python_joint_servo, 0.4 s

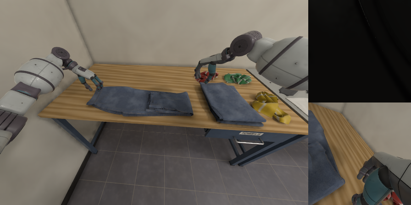R joints 111 55 -73 97 81 -62 7, 824 -244 977, 1 0 -100, 82 57 0, 45, tips 21 25 153, 29 91 155, 6 91 154. L joints 89 49 -36 59 100 -100 -82, 789 485 874, -2 -8 -100, -5 100 -8, 40, tips 22 -28 153, 30 -88 154, 6 -88 155. Torso joints 374. Base. Head 5 45. Camera 236 7 1326, 70 6 -71, 9 -100 0
right.servo_j([1.943, 0.958, -1.277, 1.686, 1.408, -1.082, 0.115])
right.gripper.move(0.045)
right.move_thumb(0.021, 0.025, 0.153)
right.move_index(0.029, 0.091, 0.155)
right.move_middle(0.006, 0.091, 0.154)
left.servo_j([1.546, 0.862, -0.631, 1.029, 1.741, -1.739, -1.438])
left.gripper.move(0.040)
left.move_thumb(0.022, -0.028, 0.153)
left.move_index(0.030, -0.088, 0.154)
left.move_middle(0.006, -0.088, 0.155)
torso.move(0.374)
base.move(0.000, 0.000, 0.000)
head.move(0.087, 0.785)

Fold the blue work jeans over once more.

right.servo_j([1.935, 0.970, -1.267, 1.678, 1.436, -1.079, 0.073])
left.servo_j([1.564, 0.854, -0.646, 0.994, 1.711, -1.760, -1.519])
